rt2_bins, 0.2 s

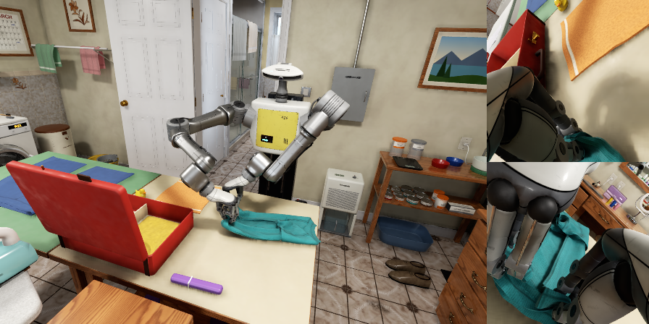R 651 -62 882, -1 17 -99, -25 95 16, 2, tips 16 37 135, 26 55 136, 5 54 137, -11 46 60. L 562 -87 881, 20 5 -98, -25 97 0, 2, tips 16 -35 136, 24 -52 135, 6 -55 136, -11 -52 132. Base. Camera 1439 225 1497, -88 -27 -40, -31 95 4

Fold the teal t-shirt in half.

0 127 132 135 126 127 128 255 128 128 128 128 128 128 128 128 128 128 128 128 127 132 134 127 126 126 255 128 128 128 128 128 128 128 128 128 128 128 128 128 128 128
